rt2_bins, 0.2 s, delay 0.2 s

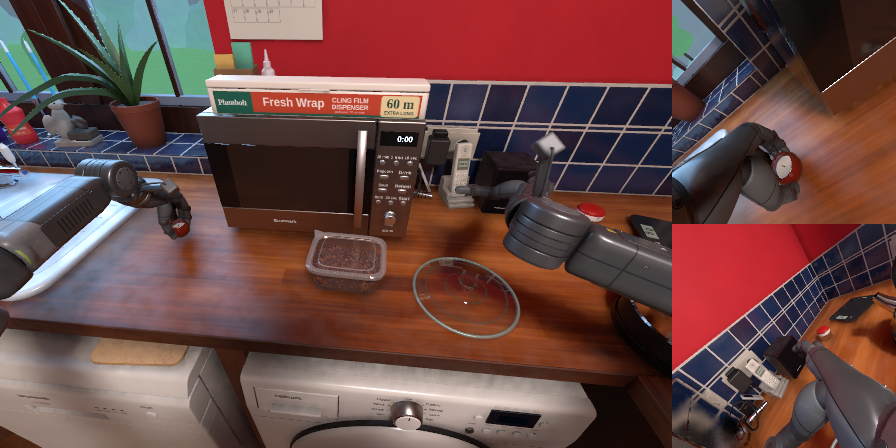R 592 -302 1124, 91 28 -31, 29 -96 0, 96, tips 15 -36 106, 21 130 107, 4 130 108, -13 131 104, -30 123 86. L 680 401 945, -1 0 -100, -100 8 1, 39, tips 15 -19 124, 22 -74 126, 4 -72 125, -12 -66 122, -28 -68 109. Base. Head 0 34. Camera 105 0 1391, 80 0 -60, 0 -100 0

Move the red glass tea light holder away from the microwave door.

0 128 128 128 128 128 128 0 128 128 128 128 128 128 128 128 128 128 128 128 128 128 128 128 128 127 128 128 128 190 128 128 128 128 128 128 128 128 128 128 128 128 128 128 128 128 128 128 128 128
